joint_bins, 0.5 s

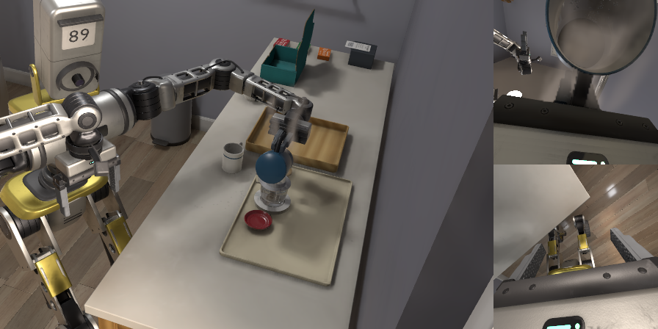R joints 134 39 -95 113 -50 98 -105, 317 -126 272, 0 0 -100, 0 -100 0, 110. L joints 102 92 -106 84 0 76 -93, 418 383 235, 36 -93 -2, 93 36 0, 14. Torso joints 307. Base. Camera 1074 -564 1005, -50 63 -59, 73 68 10

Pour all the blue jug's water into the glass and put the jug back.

128 128 128 128 128 128 128 255 127 128 127 127 131 129 126 0 128 128 128 128
